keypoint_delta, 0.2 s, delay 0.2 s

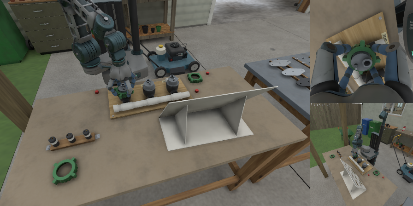R -171 554 641, -1 100 0, 80 1 60, 81, tips 0 -51 157, 52 0 157, 0 49 157, -48 0 157. Base. Camera 647, -1 72 70, 100 1 0

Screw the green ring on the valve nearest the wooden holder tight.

R501500501498501587502501417t500511498i482500497m500485497r513500497 B500500500
